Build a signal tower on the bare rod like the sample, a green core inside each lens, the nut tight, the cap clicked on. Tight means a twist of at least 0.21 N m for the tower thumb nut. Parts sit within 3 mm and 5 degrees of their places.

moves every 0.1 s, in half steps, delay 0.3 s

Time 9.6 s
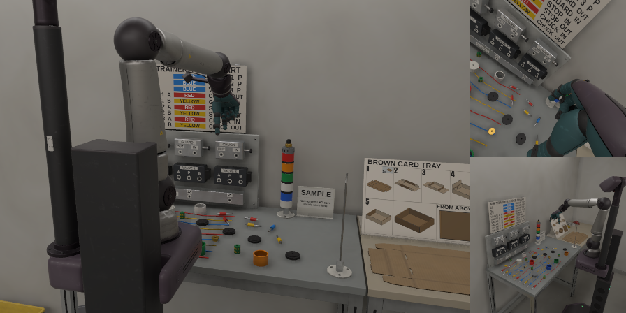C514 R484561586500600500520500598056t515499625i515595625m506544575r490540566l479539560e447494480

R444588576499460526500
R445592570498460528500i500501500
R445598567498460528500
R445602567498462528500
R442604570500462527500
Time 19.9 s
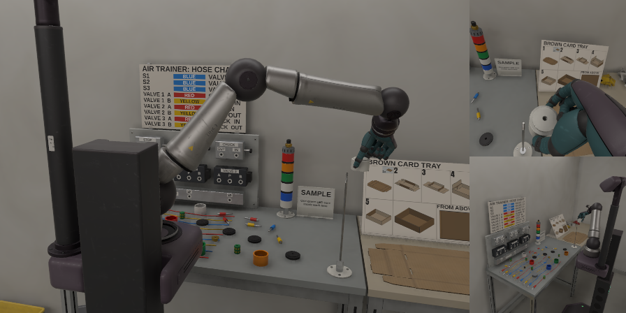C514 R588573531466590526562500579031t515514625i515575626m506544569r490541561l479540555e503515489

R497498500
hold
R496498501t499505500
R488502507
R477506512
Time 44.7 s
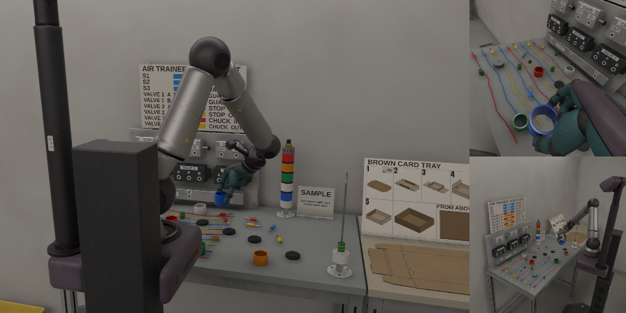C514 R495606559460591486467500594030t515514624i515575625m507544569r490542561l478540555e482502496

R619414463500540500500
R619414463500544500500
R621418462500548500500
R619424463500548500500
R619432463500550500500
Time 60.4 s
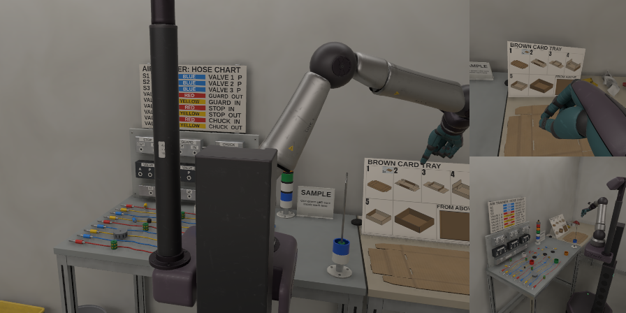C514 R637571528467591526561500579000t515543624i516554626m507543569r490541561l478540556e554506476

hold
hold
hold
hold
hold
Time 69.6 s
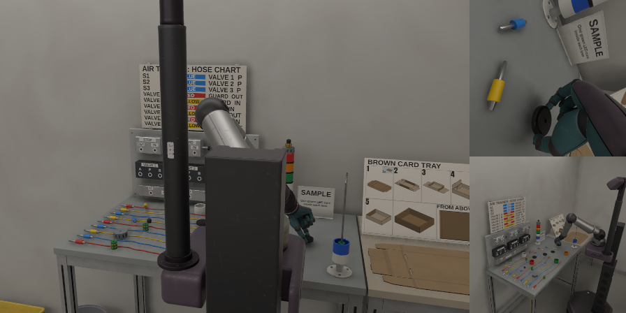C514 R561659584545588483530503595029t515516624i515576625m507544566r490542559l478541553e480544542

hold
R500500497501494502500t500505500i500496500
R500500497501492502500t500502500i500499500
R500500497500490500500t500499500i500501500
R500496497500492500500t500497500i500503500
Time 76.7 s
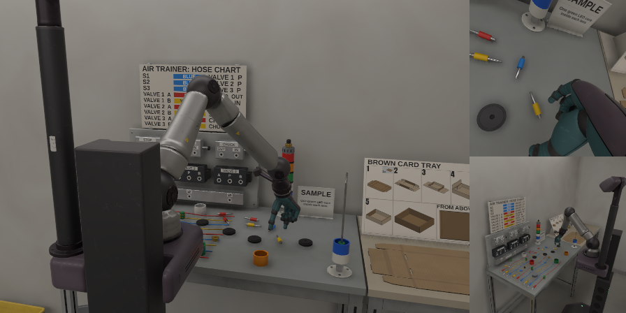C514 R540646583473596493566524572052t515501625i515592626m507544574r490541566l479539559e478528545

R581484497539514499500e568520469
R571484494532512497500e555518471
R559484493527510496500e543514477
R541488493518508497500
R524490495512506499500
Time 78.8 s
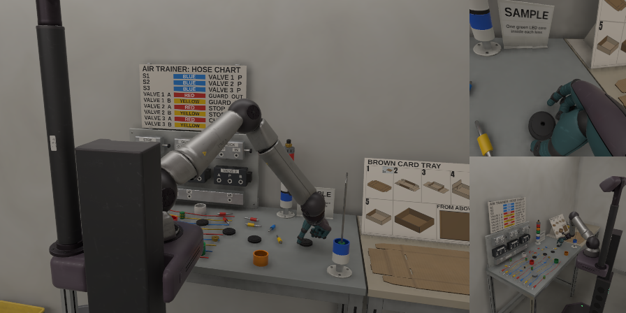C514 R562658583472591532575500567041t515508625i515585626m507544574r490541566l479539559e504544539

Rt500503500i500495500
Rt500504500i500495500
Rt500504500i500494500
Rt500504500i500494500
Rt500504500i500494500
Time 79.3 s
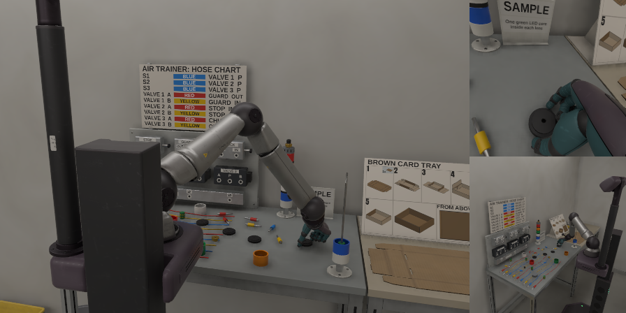C514 R562660583472591532575500567033t515512625i515577626m507544574r490541566l479539559e505545539

Ri501496499
R497496500t500508499i501492498m500500498r500500498l500500498
R496478498i501492498m500500497r500500497
R496452498m500500497l501500497
R495416493t501507499i501494499m500500497r500500497e467444491
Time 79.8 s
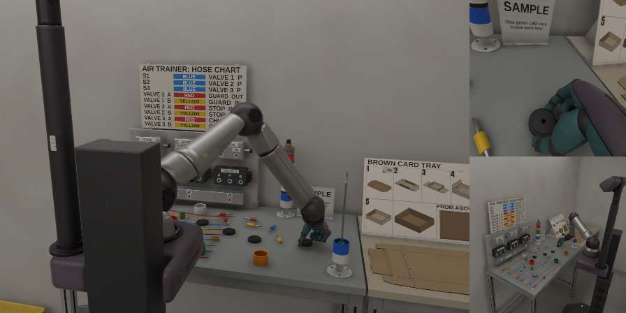C514 R562660583472591532575500567030t515514625i515574625m507544573r490541565l479539559e505545539

R492390486500498500500t501506500i501495500m500500497r500500497l500500498e457428484
R488370479500496500500t501505500m500500497l500500498
R486362470i500495500r499501498l500501498
R486358463500494500500i500495499l500501499
R489358456500492500500
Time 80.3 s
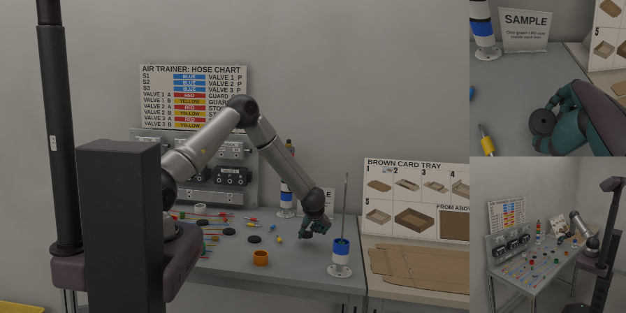C514 R562647582472591532574500567030t515514624i515574625m507544569r491540561l479539556e499534536

R496362449498492501500t500504499i500496499
R504364443498492501500m500500501r500500501l500500501e456440455
R515366438498492501500e466452458
R523368435500490500500e477462460
R533372432501490502500
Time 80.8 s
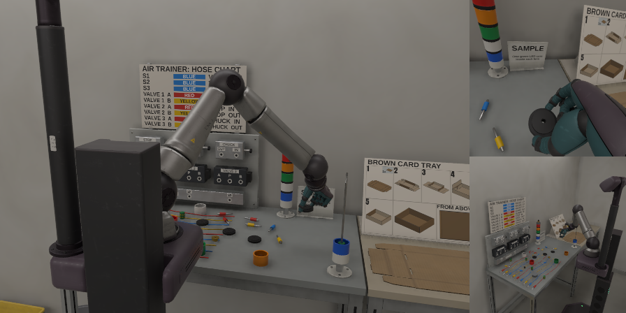C514 R560620575471591530572500570030t515514624i515574625m507544568r490541560l479540554e488518527

R539374431501490502500t501504500
R544378427498492501500
R549380424500492500500
R551386420500492500500
R556394414500492500500
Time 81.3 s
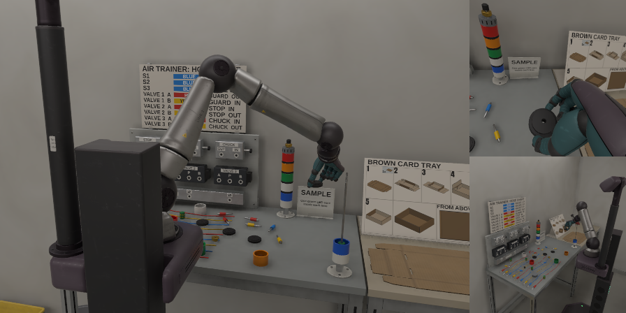C514 R566592561469591528567500574030t515514624i515574625m507544568r490541561l478540555e486512519

R561410406
R566428399500494500500
R565460398e570534468
R559490404501496502500
R544520427
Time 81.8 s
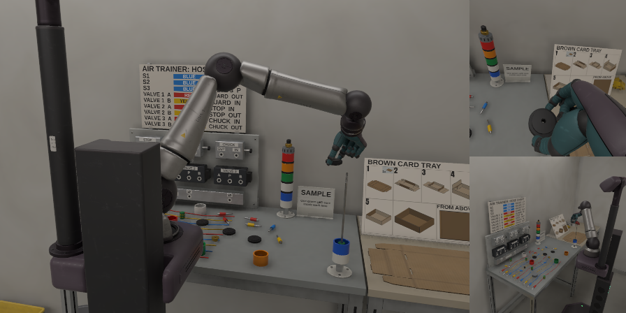C514 R577574546468591527564500577030t516514624i515574625m507544568r490541561l478540555e493513512

R528534453500498500500
R513530476
hold
R499506496
hold
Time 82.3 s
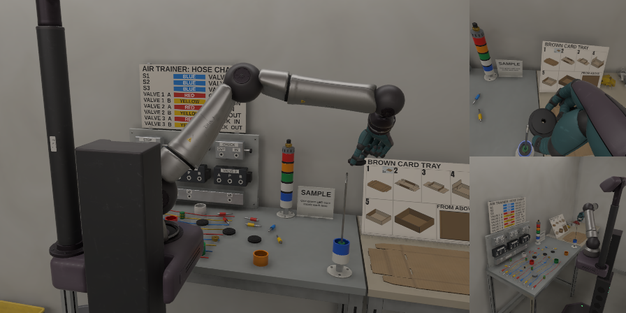C514 R587574531467591526562500579030t516514624i515574625m507544568r490541561l478540555e503519507

hold
hold
hold
hold
R494498499t499504500
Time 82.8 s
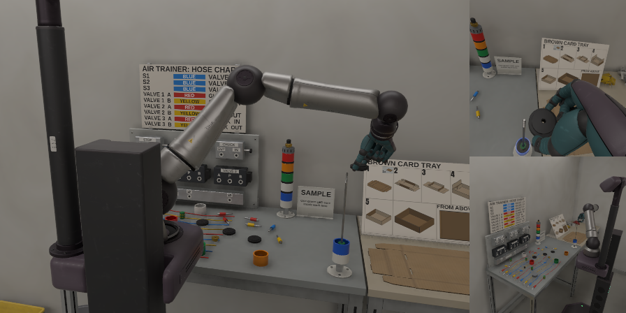C514 R587576530467591526562500579030t516514624i515574625m507544568r490541561l478540555e504519507

R493498500
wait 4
R487500506
R478506513
R471508521
R469510522
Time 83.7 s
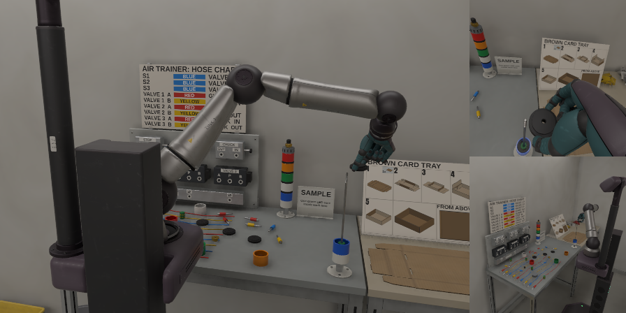C514 R587576530467591526562500579030t515514624i515574625m507544568r490541561l478540555e503519507

R472510520
R476508515
R481504511
R486504508
R491508504
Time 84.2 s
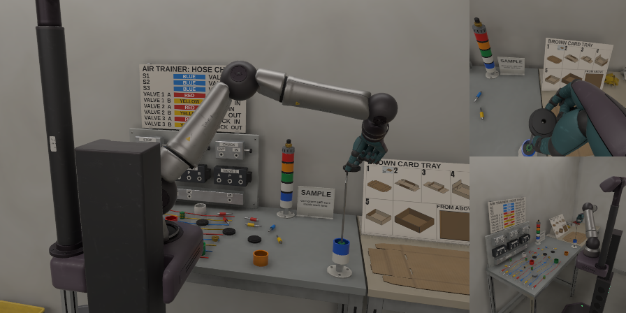C514 R582578535467591526562500579030t515514624i515574625m507544568r490541561l478540555e499516509

R496514501
R497524500t502505500
R496536498
R498560497
R498584497e522522514
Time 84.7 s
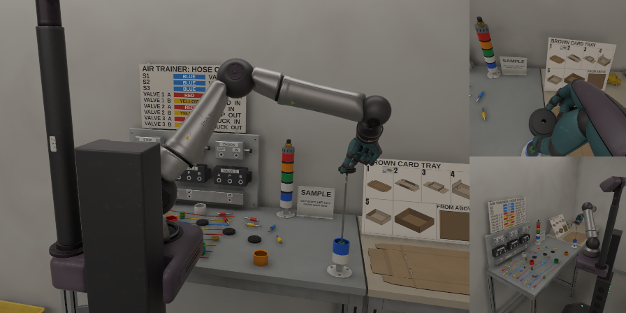C514 R580580536467591526562500579030t515514624i515574625m507544568r490541561l478540555e498515510

R497608500e530530518
R497622500t500504500e535538519
R497632500
R496634498
R496636498
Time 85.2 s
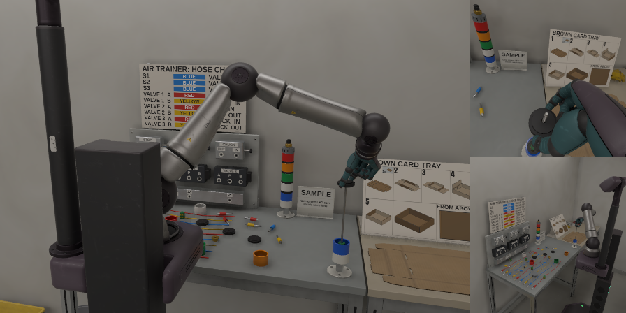C514 R580594536467591526562500579030t516514625i515574625m507544568r490541561l478540555e502520512

R496632498
R497622500e544556510
R497604500e539552509
R496578498
R496552498
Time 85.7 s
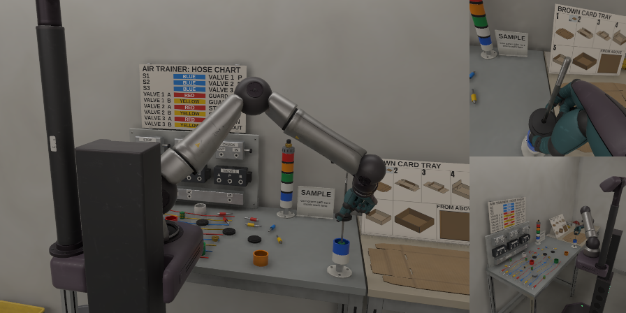C514 R580621536466591526562501579030t515514625i515574625m507544568r490541561l478540555e511530514

R496528498
hold
hold
hold
hold
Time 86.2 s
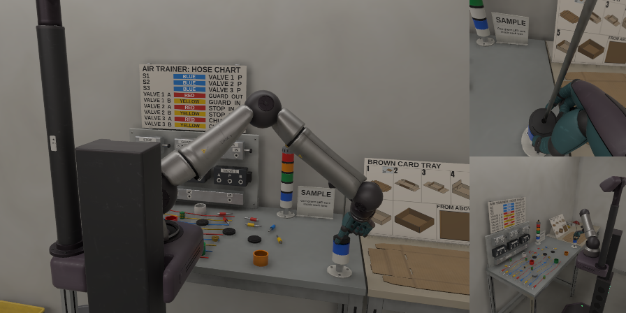C514 R580634536467591526562500579030t515514625i514574625m507544568r490541561l478540555e515535515

R497498500500496500500t500502500i501498500
R497498500500492500500t500499500i500499500
R499498498500490500500t500498500i500502500
R502496496500492500500t500495500i499504500
R512488482500494500500t500492500i500511500m500500502r500500501l500500501
R522480465t500496500i500509500m500500503r500500502l500500502
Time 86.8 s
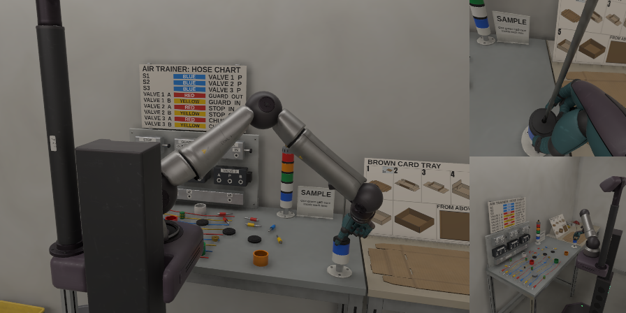C514 R580635536466591525559500581032t515513625i515575625m507544568r490541561l478540555e516536515

R522468441t500499500i501506500m500500504r500499503
R508462421m500500504r500499503l500500502
R474462411502494499500r500500502e496474466
R436470416502486499500t500501500r500500502
R404480443500478500500
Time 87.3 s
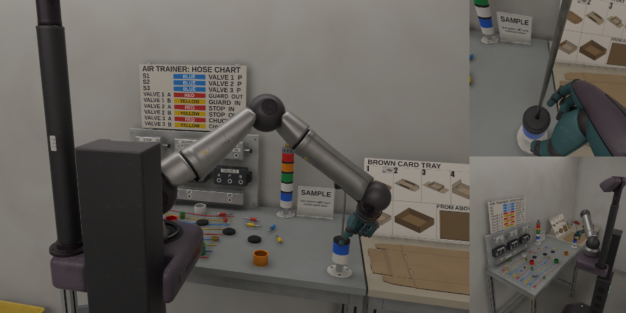C514 R584631528465591524557501582041t515508625i515585625m507544573r490540564l478540557e518536510

R383488477500470500500l501499501
R372498520501464502500
R368504552501458502500e451462535
R371508577500456503500
R375512591498454501500
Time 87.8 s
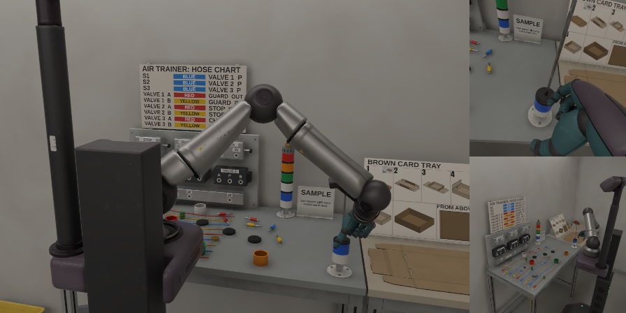C514 R567627518463591519545500589041t515509625i515585625m507544574r490540566l478540559e512528508

R378514598498454501500
R382514603500456500500
R387514607500458500500e450486550
R389514610500458500500e451490552
R392516611500460500500e452496553
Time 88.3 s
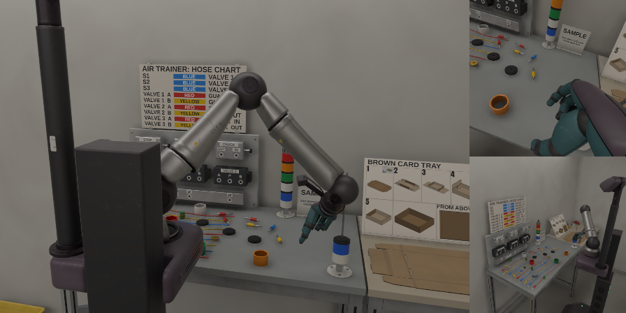C514 R542630535458591506516501599041t515509625i515585625m507544574r490540566l479539559e502522517

R393516612501464502500e453498551
R394516614501468502500
R394516614501470502500
R394516614500474500500
R396516613502476499500
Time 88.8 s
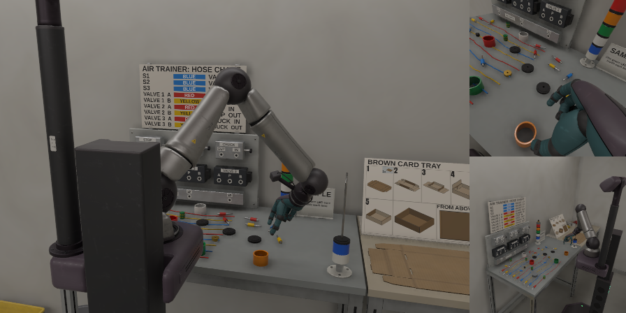C514 R521633557458590495490501599041t515509625i515585625m507544574r490540566l479539559e493521527

R396516613502480499500e453510548
R395516611502482499500
R395518611500484500500
R395516611500486500500
R395518611500488500500
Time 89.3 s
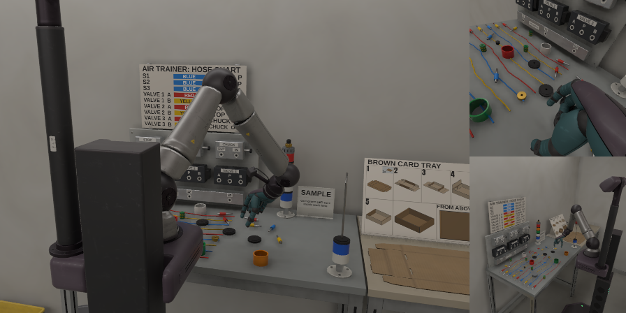C514 R501637580459591488474500596041t515509625i515585625m507544574r490540566l479539559e484522536

R395518611502490499500e453526548
R395516611503492500500e451530549
R395516611503494500500
R395516611
R395518608500496500500
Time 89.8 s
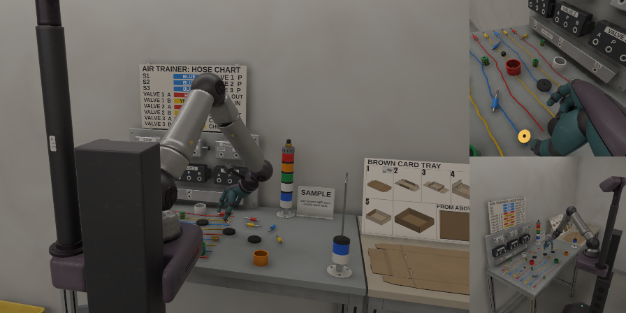C514 R480640602460591485465501594041t515509625i515585625m507544574r490540566l479539559e475527545

R395518608
R395518608e445550546
R397516607e444552545
R402516601e444554542
R417512583
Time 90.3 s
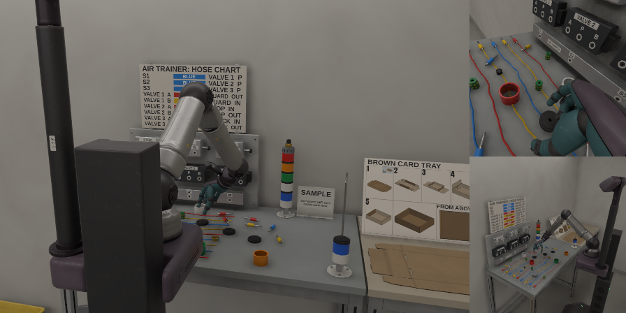C514 R462644622461590483463501593041t515509625i515585625m507544574r490540566l479539559e465535554

R436510565
R460506541
hold
R493500505
hold
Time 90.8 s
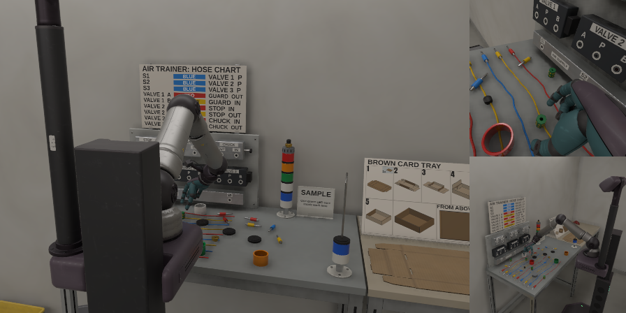C514 R445647640461590483463501593041t515509625i515585625m507544574r490540566l479539559e456544561

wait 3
R503498498
R505498497
hold
R505498497
hold
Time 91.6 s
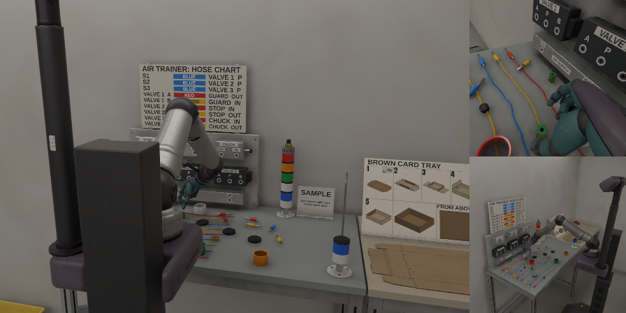C514 R443647641461590484463500593041t515509625i515585625m507544574r490540566l479539559e456544561

hold
hold
R502506499t500503500i500495500
R502514499
R502522499t500503500
R500526497t500503500i500495500
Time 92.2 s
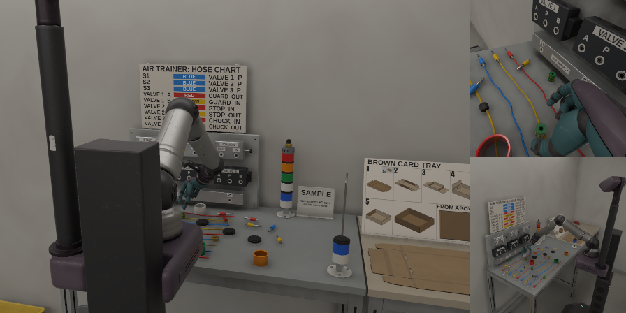C514 R444647641461590484463500593040t515509625i515585625m507544574r490540566l479539559e456544561

R500528497t500503500i500495500
R500530497t500503500i500495500
R500528497t500504500i500495500
R500528497t500504500i500495500
R500526497t500504500i500495500
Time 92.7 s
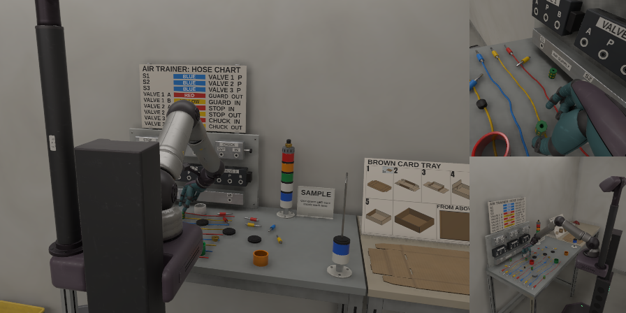C514 R444652641461590484463501593032t515513625i515576626m507544574r490540566l479539559e457548563

R502522499t500505500i500495500
R502516499t500505500i500495500
R502510499t500505500i500494500
R500506497t500505500i500494500
Rt500506500i500494500
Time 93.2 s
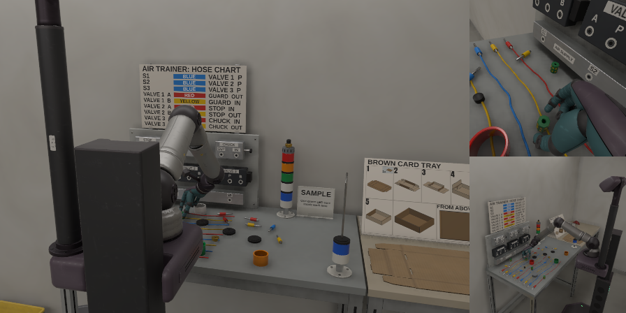C514 R444657641461590484463501593022t515519625i515569626m507544574r490540566l479539559e458551564

Rt500506500i500494500l500500501
Rt500506500i501494500
Rt500506500i501494500
Rt500503499i501496499
Rt500507498i501492497m500500499r500500499l500500499
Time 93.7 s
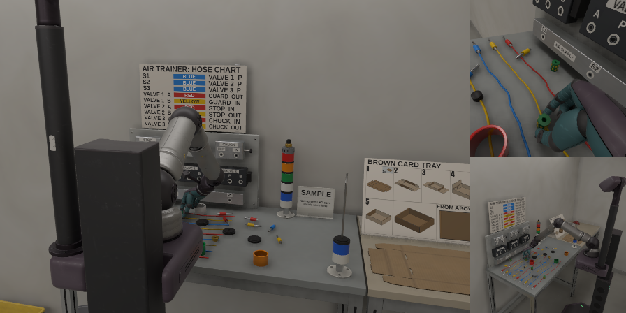C514 R444658641461591484463500593010t515527625i515561626m507544574r490540566l479539559e458552564

Rt501512496i502489495m500500497r500500497l501500497
Rt501509497i501492497
Rm500500497r500500497
R503494498t500504499i500496499m500500497r500500497l500500498
R505476494m500500497l500500498
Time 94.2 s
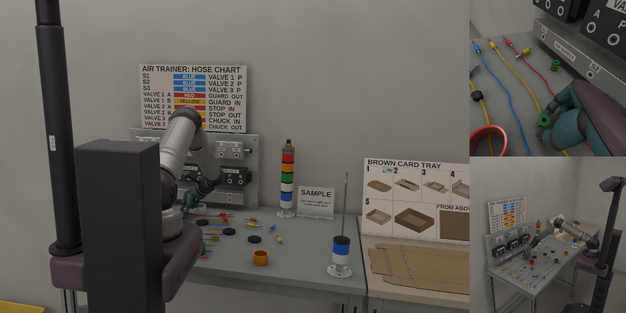C514 R444659641461591484463500593008t515528624i516559625m507544572r490540564l479539558e458552564

R514452488m500500497r500501498e494468487
R532424475l500501499
R550404460
R573398444500504500500
R588400430500510500500
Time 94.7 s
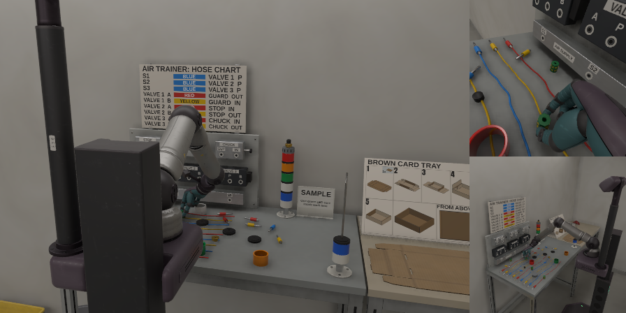C514 R445653640461590484463500593009t515528624i516560626m507544568r490541560l479540555e458547563

R597410422500516500500
R603416417500518500500t501504499m500500501e527420437
R606422415500520500500e524428437
R608426414500522500500e521434436
R610430413498526501500r500500501e521440436
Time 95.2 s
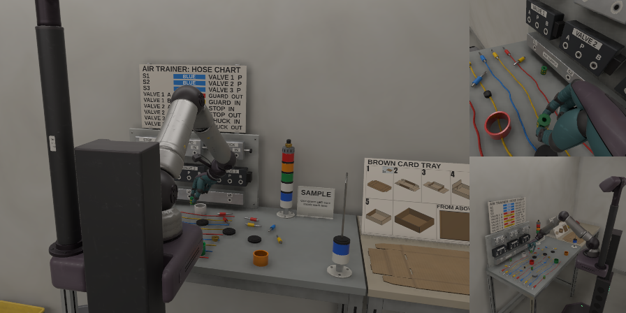C514 R460636629460591487469500595009t515528624i516560626m507544567r490541560l478541555e463529551

R609432411498526501500e521444436
R609434411498528501500e518448436
R610434410500528500500i501496499l500499501e515452438
R609432411500530500500
R609432411500530500500
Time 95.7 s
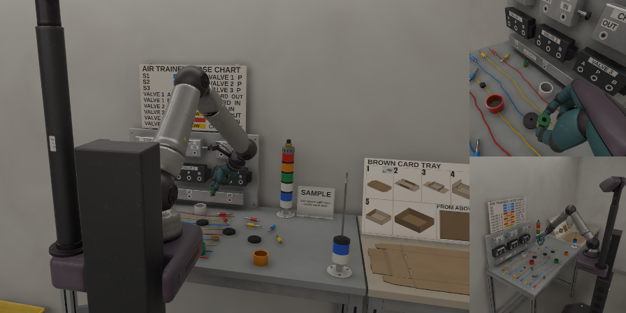C514 R483621611458591494486500599009t515528624i516560626m507544568r490541561l478541555e467517538

R609430411500532500500i500496499
R607430412500532500500
R608428414500532500500
R607428412498532501500
R605426413498532501500
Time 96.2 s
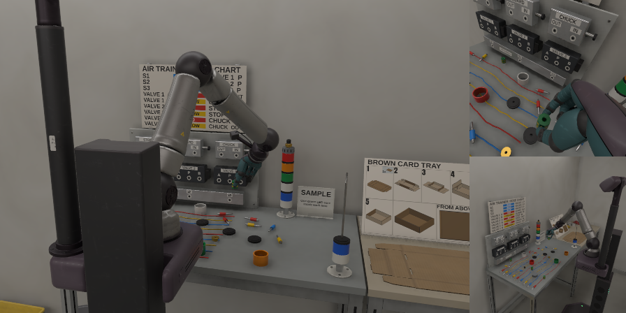C514 R505607594458591504508500600009t515528624i516560626m507544568r490541561l478540556e469508525

R605424413500532500500
R605424413500532500500e501486467
R604422414500532500500
R604422414500530500500
R604422414500530500500
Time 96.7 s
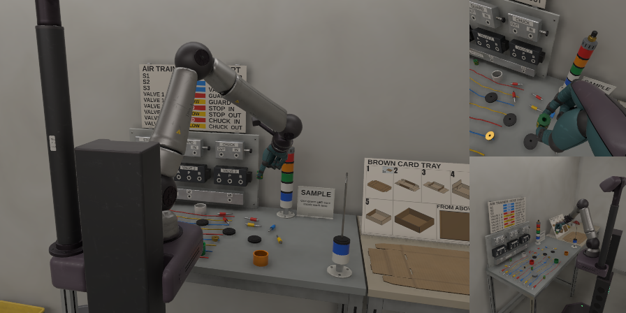C514 R526593578459590513530500595009t515528624i516560626m507544568r490541561l478540556e471504516

R605426413500528500500
R607430412500526500500
R607434412500524500500
R609440411500524500500
R612450409500522500500
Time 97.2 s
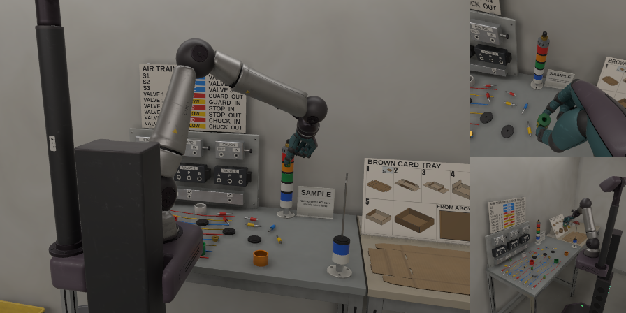C514 R545579564462590520547500588009t515528624i516560626m507544568r490541561l478540556e474503512

R612464406500520500500e573534500
R612488409500514500500
R602510416
R579530435
R550540457500502500500
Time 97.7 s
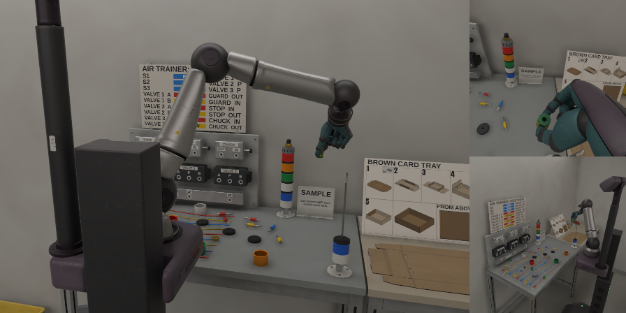C514 R570569544466590526560500580009t515528624i516560626m507544568r490541561l478540556e486508511

R523534477
R507520490
hold
hold
hold
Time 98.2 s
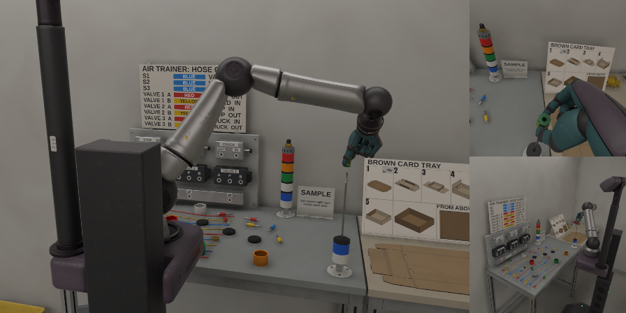C514 R581575536466590526562500579009t515528624i516560626m507544568r490541561l478540556e497515510

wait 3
R494498499
R493498500
hold
hold
R496498498
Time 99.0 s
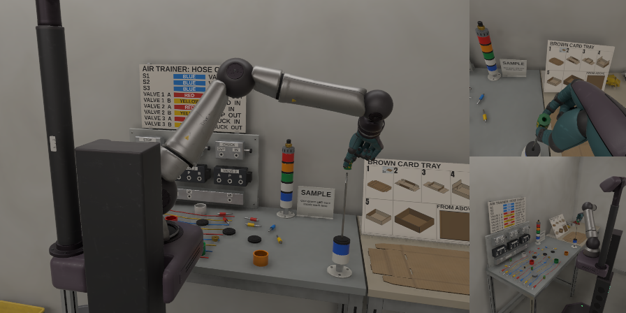C514 R581575536466590526562500579009t515528624i516560626m507544568r490541561l478540556e497515510

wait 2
R498502497500500497500
R498508497502500496500
R498510497
R498510497503500498500
R499512498
R499518498
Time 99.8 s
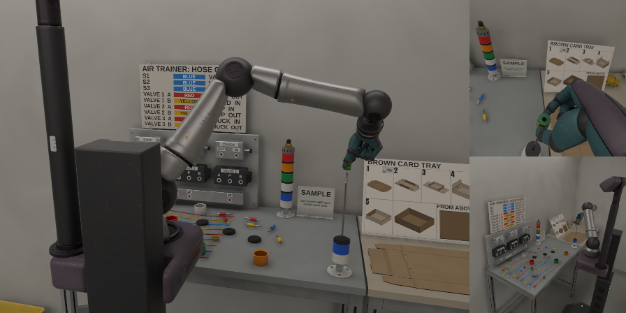C514 R580576536468591527562499579009t515528624i516560626m507544568r490541561l478540556e497514509

R497528500
R496542498
R496568498
R498598497e525524514
R499624498e534534517
